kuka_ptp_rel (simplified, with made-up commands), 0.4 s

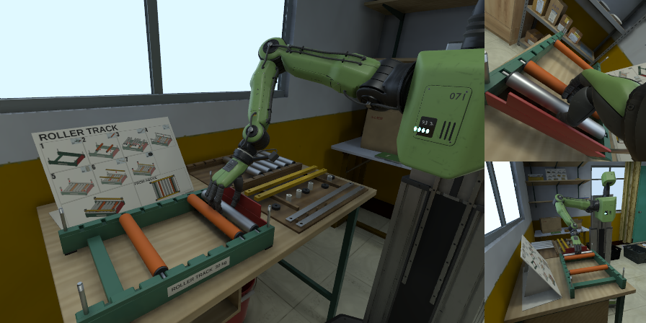R joints -49 115 123 -27 106, 427 -333 70, 3 -2 -100, 98 18 3, 32, tips 15 24 124, 21 72 125, 4 69 124, -13 73 121. Torso joints 678. Base. Camera 708 253 445, -46 -82 -34, -88 47 4

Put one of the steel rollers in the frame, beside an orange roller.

PTP_REL {A1 -0.01, A2 0.05, A3 -0.03, A4 0.03, A5 0.05}
GRIP(46.1)
SET_thumb({thumb_x 0.5, thumb_y -2.4, thumb_z 0.8})
SET_middle({middle_x 0.2, middle_y 1.9, middle_z 0.6})
